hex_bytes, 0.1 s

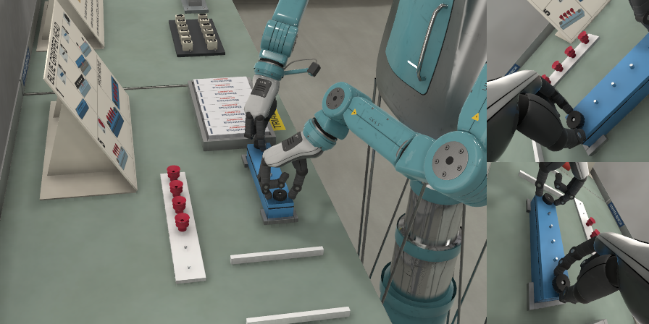R 57 749 1248, 0 100 0, -47 0 -88, 2, tips 3 34 125, 29 58 125, 7 44 69. L 92 749 1059, 0 100 0, 100 0 8, 17, tips 15 -25 124, 15 -69 125, 7 -43 75. Base. Camera 805, 2 54 84, 100 -3 0

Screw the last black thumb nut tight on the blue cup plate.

800800800800800800FFF8108097F87F0804801800800800800800800800800800D34800800800800800800800800800800800800
